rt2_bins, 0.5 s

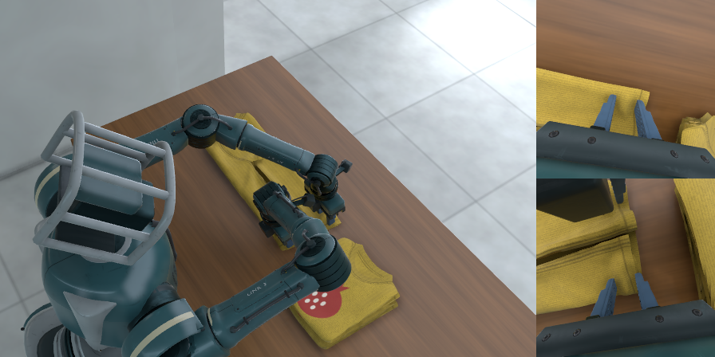R 456 -17 818, 27 0 -96, -4 -100 -1, 32. L 586 -19 818, 18 -1 -98, -3 -100 0, 32. Base. Camera -114 -686 2132, 38 50 -78, 82 -57 4

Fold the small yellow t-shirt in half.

0 128 133 128 128 127 128 206 128 133 128 128 129 128 206 128 128 128
